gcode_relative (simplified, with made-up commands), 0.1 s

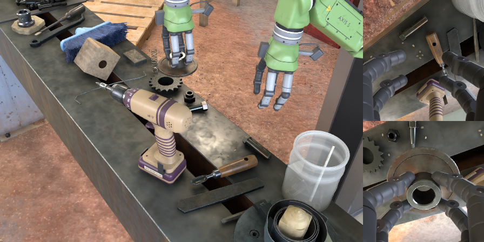R 587 -137 1100, 0 0 -100, 20 98 0, 19, tips 19 -17 146, 18 18 146, -18 19 146, -18 -17 146. L 473 91 1081, 14 -1 -99, 48 88 6, 44, tips 18 30 146, 18 -30 146, -18 -30 146, -18 30 146. Camera 994 608 1627, -37 -65 -66, -87 49 0

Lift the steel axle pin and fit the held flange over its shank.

T1 G91 G1 X0.1 Y-0.4 Z-0.1 A0.0 B0.0 C0.0 S4.1
T2 G91 G1 X-1.1 Y-9.1 Z-14.8 A1.0 B0.9 C-7.5 S43.7
